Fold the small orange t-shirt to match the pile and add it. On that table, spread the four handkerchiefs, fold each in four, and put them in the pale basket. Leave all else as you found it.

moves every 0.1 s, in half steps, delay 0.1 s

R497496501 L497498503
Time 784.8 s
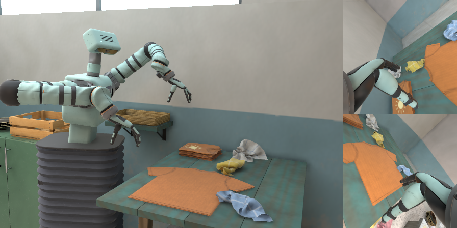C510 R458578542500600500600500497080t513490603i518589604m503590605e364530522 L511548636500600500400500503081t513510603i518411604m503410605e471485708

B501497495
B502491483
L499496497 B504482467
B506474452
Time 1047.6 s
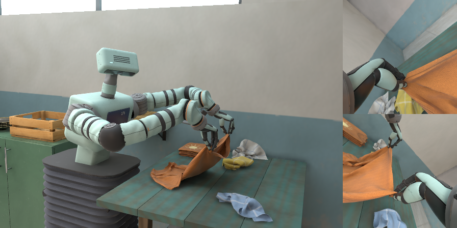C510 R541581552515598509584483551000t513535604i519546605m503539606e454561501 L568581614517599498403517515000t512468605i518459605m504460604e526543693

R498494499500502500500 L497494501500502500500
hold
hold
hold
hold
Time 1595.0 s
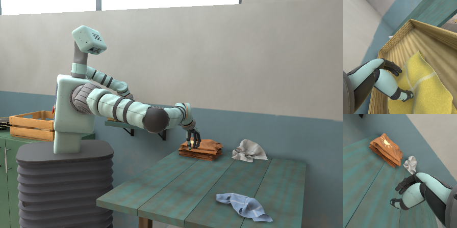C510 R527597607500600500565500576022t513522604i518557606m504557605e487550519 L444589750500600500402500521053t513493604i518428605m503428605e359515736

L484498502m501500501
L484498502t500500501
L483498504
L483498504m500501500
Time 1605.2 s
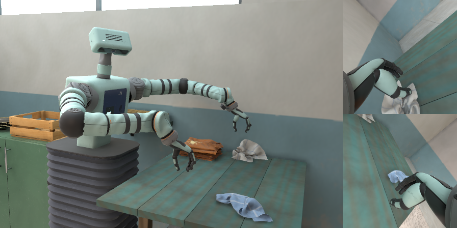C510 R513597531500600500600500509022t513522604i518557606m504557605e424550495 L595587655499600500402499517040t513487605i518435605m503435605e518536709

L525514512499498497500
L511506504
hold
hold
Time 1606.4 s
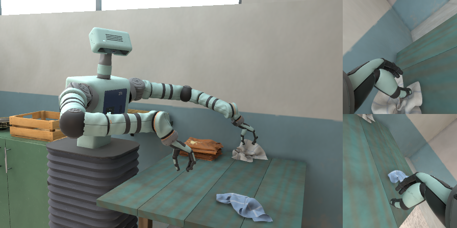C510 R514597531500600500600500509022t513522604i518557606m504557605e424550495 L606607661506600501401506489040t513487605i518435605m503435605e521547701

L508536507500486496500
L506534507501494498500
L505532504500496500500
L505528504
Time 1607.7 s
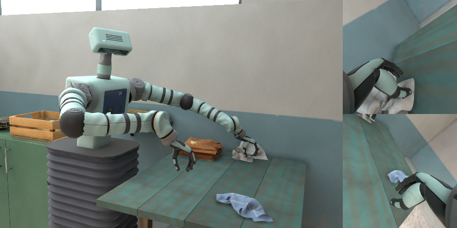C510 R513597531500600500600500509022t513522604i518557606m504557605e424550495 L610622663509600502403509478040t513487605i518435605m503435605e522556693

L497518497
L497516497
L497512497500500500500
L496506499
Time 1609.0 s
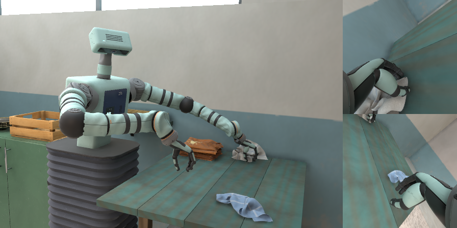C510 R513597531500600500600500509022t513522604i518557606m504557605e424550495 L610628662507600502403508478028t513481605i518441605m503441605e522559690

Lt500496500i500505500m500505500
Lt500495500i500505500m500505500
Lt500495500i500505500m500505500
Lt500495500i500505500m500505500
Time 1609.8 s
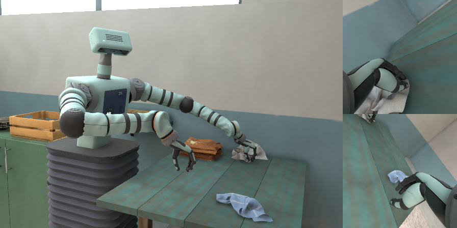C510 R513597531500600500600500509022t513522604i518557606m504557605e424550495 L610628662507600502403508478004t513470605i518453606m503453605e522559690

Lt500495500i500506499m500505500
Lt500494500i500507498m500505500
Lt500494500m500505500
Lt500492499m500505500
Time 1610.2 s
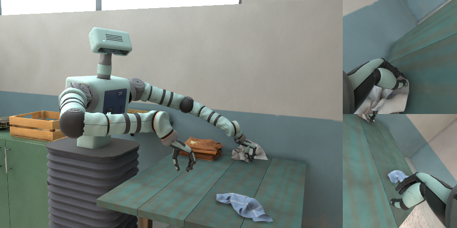C510 R513597531500600500600500509022t513522604i518557606m504557605e424550495 L610628662507600502403508478000t513467606i518458606m503458606e522559690

Lt500492498i499503499m500503499
Lt501486496i499508497m500506497
Lt501485496m501506497
Li499509496
Lt501485495
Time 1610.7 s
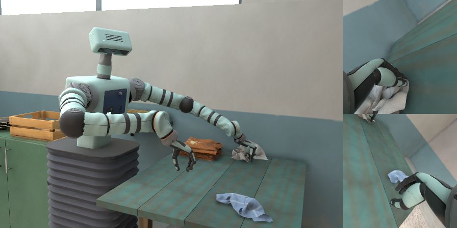C510 R513597531500600500600500509022t513522604i518557606m504557605e424550495 L610627662507600502403508478000t513466606i519459605m503459607e522559690

L497498501
hold
L498498499499500502500
hold
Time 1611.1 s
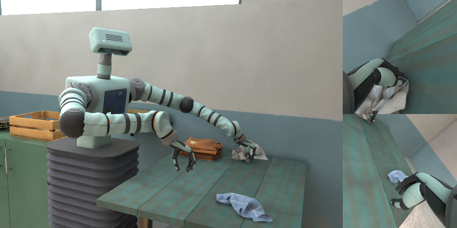C510 R513597531500600500600500509022t513522604i518557606m504557605e424550495 L610628662507600501403507478000t513465606i520459605m504459607e522559689

hold
hold
hold
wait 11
L497490503
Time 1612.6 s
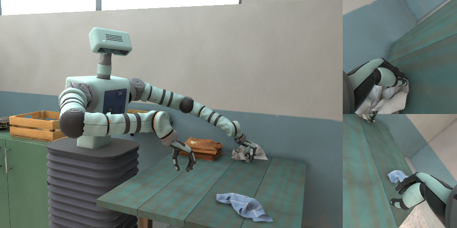C510 R513597531500600500600500509022t513522604i518557606m504557605e424550495 L610628661507600501403507478000t513465606i520459605m504459607e522559689

L495482502
L493472502500502500500
L493466502499502502500
L493462502499502502500
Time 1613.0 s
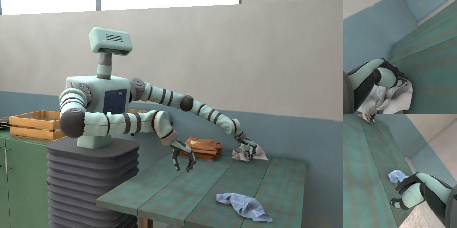C510 R513597531500600500600500509022t513522604i518557606m504557605e424550495 L609623662506600501402506479000t513465606i520459605m504459607e522556693

L493462502499502502500
L495464502499502502500e502478507
L493464502499502502500
L493464502499502502500
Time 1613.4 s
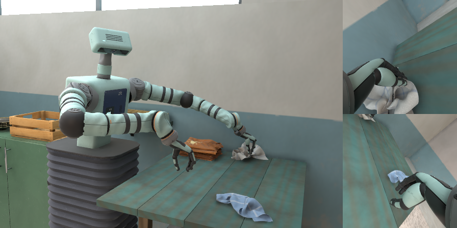C510 R514597531500600500600500509022t513522604i518557606m504557605e424550495 L608615662505600501402505480000t513465606i520459605m504459607e522551696

L495464502499502502500
L494470500
L495478502
hold
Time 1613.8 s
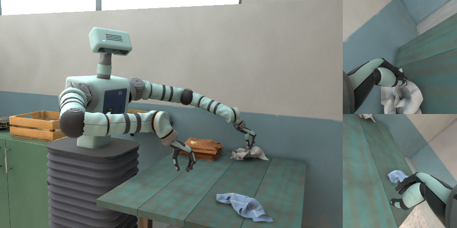C510 R513597531500600500600500509022t513522604i518557606m504557605e424550495 L608610662504600500402504481000t513465606i520459605m504459607e522548699

L497494501
hold
hold
L496484500499502502500
L496468499499504502500
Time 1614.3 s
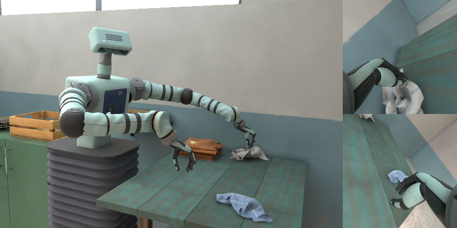C510 R514597531500600500600500509022t513522604i518557606m504557605e424550495 L607609662504600500402504481000t513465606i520459605m504459607e522547699

L496452499500506500500
L494440498501508503500
L491436495501508503500
L490436492499506502500
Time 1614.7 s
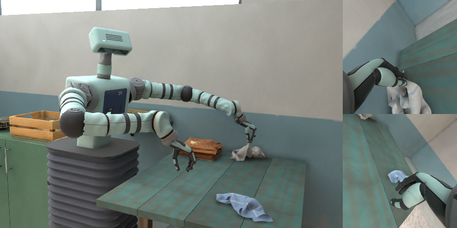C510 R513597531500600500600500509022t513522604i518557606m504557605e424550495 L607598662502600501401502486000t513465606i520459605m504459607e522542702

L491434490499506502500
L490434492499508502500
L489436489499508502500e501468498
L489434489499508502500
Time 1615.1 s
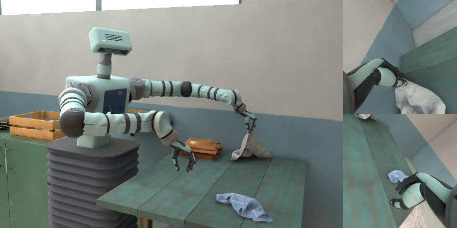C510 R513597531500600500600500509022t513522604i518557606m504557605e424550495 L605585660501600500400501492000t513465606i520459605m504459607e521535703

L486430486501510503500
L484428481499510502500
L483422478500510500500
L480420475500512500500
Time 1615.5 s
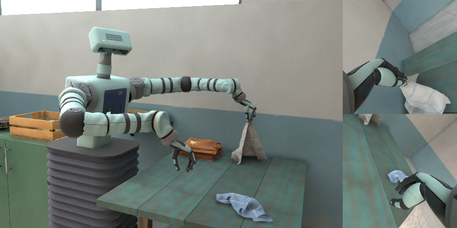C510 R513597531500600500600500509022t513522604i518557606m504557605e424550495 L603569656500600500400500499000t513465606i519459605m504459607e521529703

L475422471500512500500
L476426469500510500500
L474432468500510500500
L473438466500510500500
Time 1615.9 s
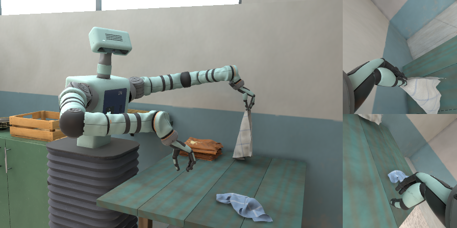C510 R513597531500600500600500509022t513522604i518557606m504557605e424550495 L598553649501600500400501508000t512465606i519459605m504459607e520522701

L473448466500510500500
L470460467499512502500
L467474468499512502500
L466482467500512500500
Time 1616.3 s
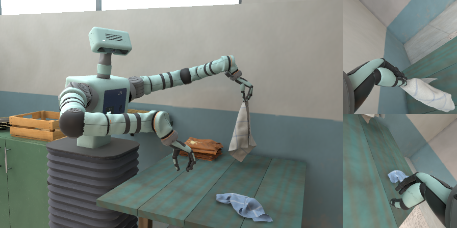C510 R513597531500600500600500509022t513522604i518557606m504557605e424550495 L592543642500600500401500516000t512465606i519459605m504458607e520519699

L462486466500514500500
L455486465500514500500
L449488465500514500500
L447488464500516500500
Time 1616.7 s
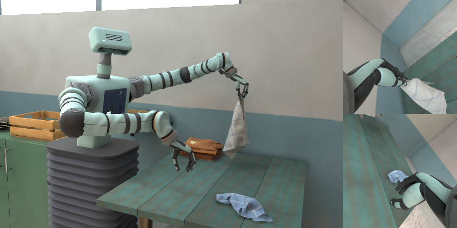C510 R513597531500600500600500509022t513522604i518557606m504557605e424550495 L583541634501600500403501526000t512465606i519459605m504458607e520517700

L445490466499514502500
L445492466499514502500
L445492466499514502500e498486495
L446492468500514500500e497486497
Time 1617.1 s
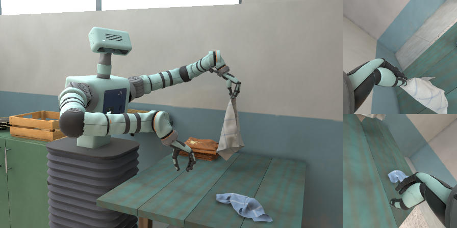C510 R513597531500600500600500509022t513522604i518557606m504557605e424550495 L571539626500600500407500537000t512465606i519459605m504458607e519515700

L449494471500514500500e500494496
L454494474499514502500e504500491
L459494473499514502500
L462496477499516502500
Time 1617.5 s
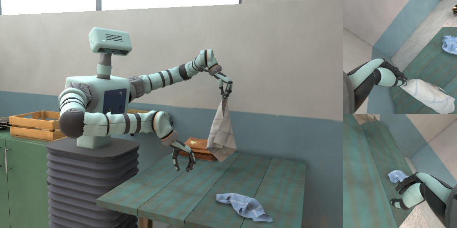C510 R513597531500600500600500509022t513522604i518557606m504557605e424550496 L561538619501600500411500547000t512465606i519460605m504458607e519514699

L466498478500514500500
L469498479500514500500
L471496482500514500500
L471496482500514500500
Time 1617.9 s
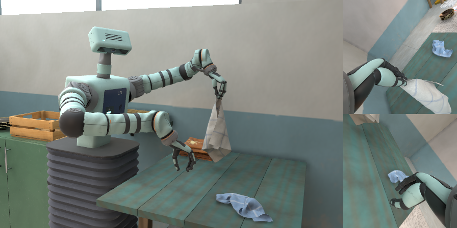C510 R513597531500600500600500509022t513522604i518557606m504557605e424550496 L554539614500600500417500556000t512465606i519460605m504458607e520514698

L472496483499514502500
L474498485499512502500
L475498486500512500500
L479498488500514500500
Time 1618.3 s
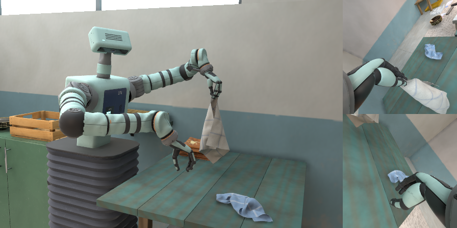C510 R513597531500600500600500509022t513522604i518557606m504557605e424550496 L548539610500600500423500564000t512465606i519460605m504458607e520514696

L482496491500512500500
L487496495498508499500
hold
hold
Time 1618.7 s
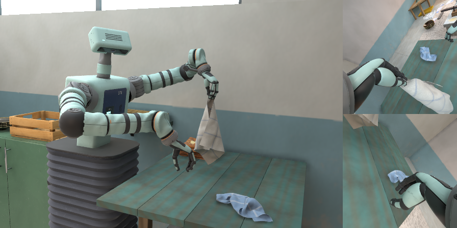C510 R513597531500600500600500509022t513522604i518557606m504557605e424550496 L545539607500600500428500570000t512465606i519460605m504458607e520515696

hold
hold
hold
L499498504
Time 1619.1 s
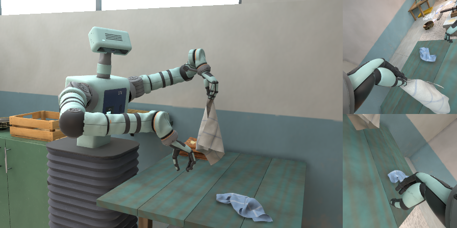C510 R513597531500600500600500509022t513522604i518557606m504557605e424550496 L545539608500600500428500570000t512465606i519460605m504458607e520515696

hold
hold
hold
hold
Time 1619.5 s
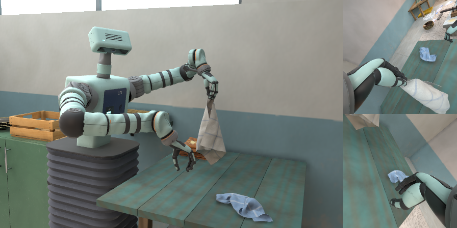C510 R513597531500600500600500509022t513522604i518557606m504557605e424550496 L545539608500600500428500570000t512465606i519460605m504458607e520515696

hold
hold
hold
hold
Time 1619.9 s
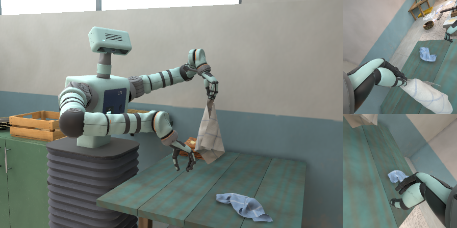C510 R513597531500600500600500509022t513522604i518557606m504557605e424550496 L545539608500600500428500570000t512465606i519460605m504458607e520515696

hold
hold
hold
hold
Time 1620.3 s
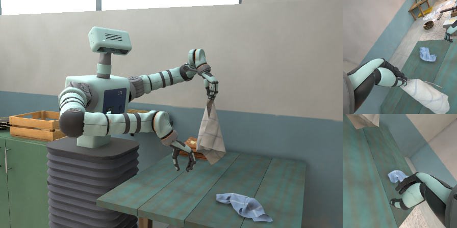C510 R513597531500600500600500509022t513522604i518557606m504557605e424550496 L545539608500600500428500570000t512465606i519460605m504458607e520515696

hold
hold
hold
hold
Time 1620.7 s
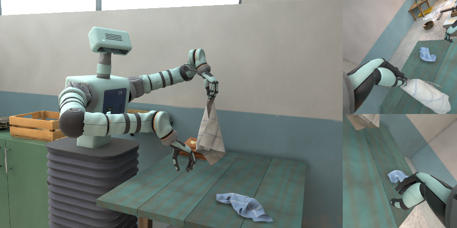C510 R513597531500600500600500509022t513522604i518557606m504557605e424550496 L545539608500600500428500570000t512465606i519460605m504458607e520515696

hold
hold
hold
hold
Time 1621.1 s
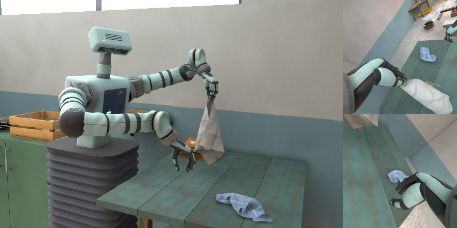C510 R513597531500600500600500509022t513522604i518557606m504557605e424550496 L545539608500600500428500570000t512465606i519460605m504458607e520515696

hold
hold
hold
hold
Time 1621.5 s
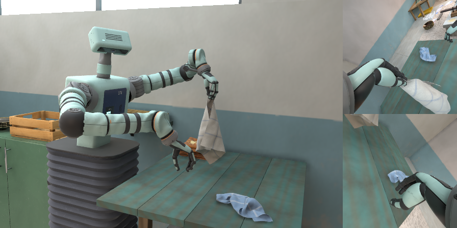C510 R513597531500600500600500509022t513522604i518557606m504557605e424550496 L545539608500600500428500570000t512465606i519460605m504458607e520515696

hold
hold
hold
hold
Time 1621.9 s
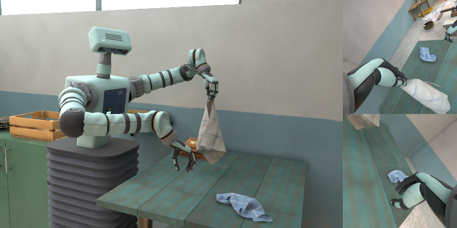C510 R513597531500600500600500509022t513522604i518557606m504557605e424550496 L545539608500600500428500570000t512465606i519460605m504458607e520515696

hold
hold
hold
hold
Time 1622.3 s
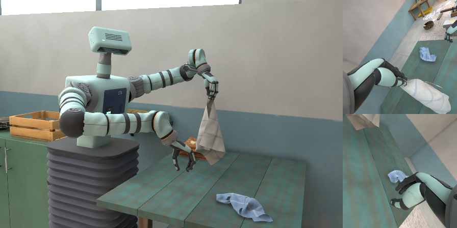C510 R513597531500600500600500509022t513522604i518557606m504557605e424550496 L545539608500600500428500570000t512465606i519460605m504458607e520515696

hold
hold
hold
hold
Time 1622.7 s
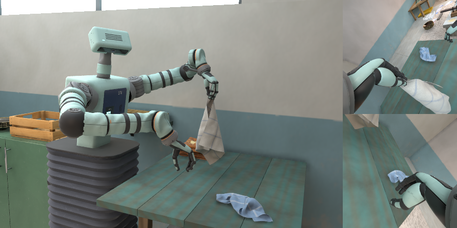C510 R513597531500600500600500509022t513522604i518557606m504557605e424550496 L545539608500600500428500570000t512465606i519460605m504458607e520515696

hold
hold
hold
hold
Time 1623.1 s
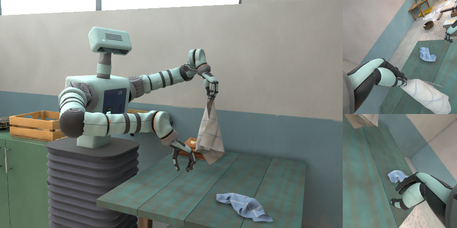C510 R513597531500600500600500509022t513522604i518557606m504557605e424550496 L545539608500600500428500570000t512465606i519460605m504458607e520515696

hold
hold
hold
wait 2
R499492502504502500500t500497500i500503500m500503500 L497498501500496500500
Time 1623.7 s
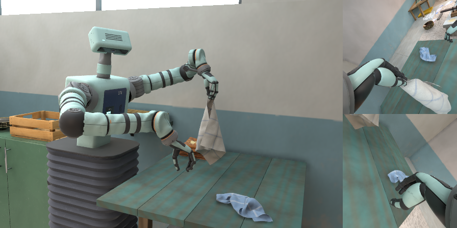C510 R513597531500600500600500509022t513522604i518557606m504557605e424550496 L545539608500600500428500570000t512465606i519460605m504458607e520515696

R501488503510504497500t500495500i500504500m500505500 L497496501500490500500
R500484504514508497500t500496500 L496496499500484500500
R500482506519510496500 L494496498500482500500
R503480508519510495500 L494498498500480500500
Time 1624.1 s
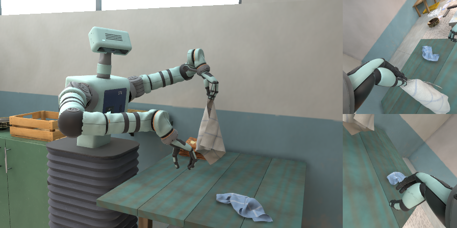C510 R514595533503599511600497504031t513518604i518561606m503561605e422550495 L545539607500600500421500562000t512465606i519460605m504458607e520513695

R505480508519510495500 L494498498500480500500
R504482512520508497500 L494498498500480500500
R505482515520508497500 L494496498501478498500
R507482516519510495500 L494496498501478498500
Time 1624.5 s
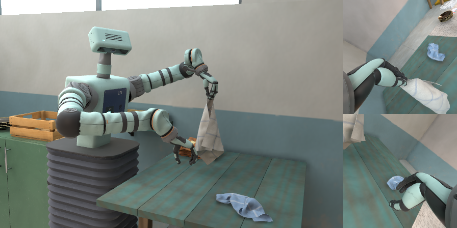C510 R516591535507596525600494496031t513518604i518561606m503562605e421550495 L544539607500600500412500548000t512465606i519460605m504458607e520509692

R507482516519510495500 L494496498500480500500
R506482517520510497500 L494496498500480500500
R508484518521510495500 L496498499500478500500
R509486521519510495500 L496498499500478500500
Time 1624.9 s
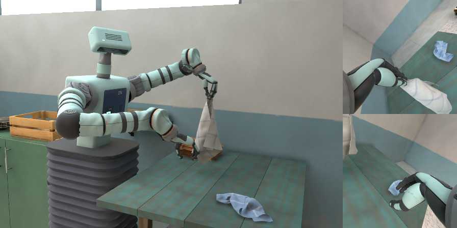C510 R518587539512591539599492487031t513518604i518561606m503562605e421552495 L544539606500600500405500533000t512465606i519459605m504458607e519506688

R509484521519510495500 L494496498500480500500
R509484521521510495500 L494496498500480500500
R508486523520510497500 L496496499500478500500
R508488524519508496500 L496498499500478500500
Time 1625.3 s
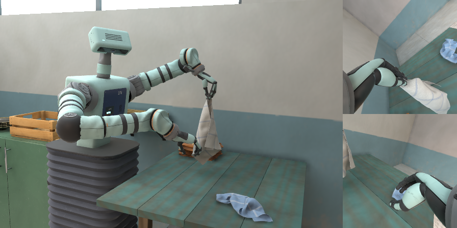C510 R521584544518584552597492478031t513518604i518561606m503562605e422554496 L543539605500600500401500517000t513464606i520459605m504458607e518502684

R510488525519508495500 L494498498500478500500
R513488528519510495500 L494496498500478500500
R512488530519510496500 L495496496500478500500
R512488535519508496500 L496496499500478500500
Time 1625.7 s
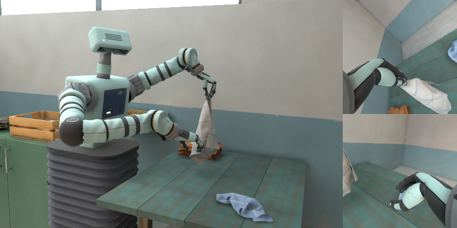C510 R524582550525574562595493470031t513518604i518561606m503562605e424559498 L542539604500600500400500499000t513464606i520459605m504459607e517498679

R514488536519508496500 L494498498501478498500
R517488539519510495500 L494498498501478498500
R516490541519510495500 L494496498500478500500
R516490541517510496500 L496496499500476500500
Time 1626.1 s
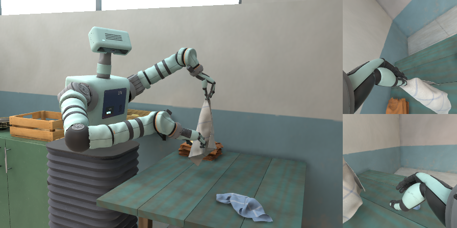C510 R528580558531564570593495463031t513517604i518561606m503562605e428565501 L542539603500600500402500482000t513464606i520459605m504459607e515494674

R517490543517510496500 L494498498500476500500
R519492546519508496500 L494496498500478500500
R519492546519508496500 L495496496500480500500
R515492538515508495500 L496498499500484500500
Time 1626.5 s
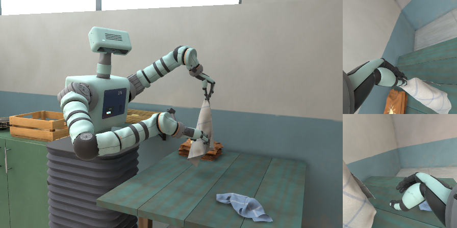C510 R532578568538553576590499456031t513517604i518561606m503562605e433574508 L541539602500600500406500465000t513464606i520459605m504459607e512490668

R511494528510506495500 L496498500500488500500
R505496515 L497496501498492499500
hold
R497496501500500500500
